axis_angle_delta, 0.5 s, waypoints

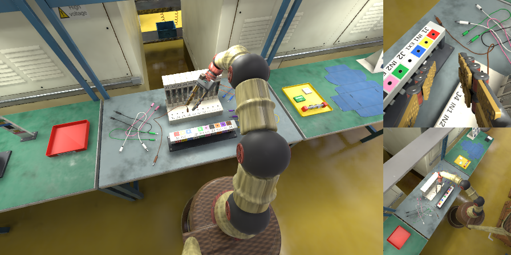R 612 39 217, -35 65 -67, 83 55 9, 39. Base. Camera 47 174 928, 50 -12 -86, -23 -97 0

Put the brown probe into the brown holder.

position: -5.2 6.5 0.5; rotation: -0.20 -0.37 0.91 39.4
base: 0.0 0.0 0.0
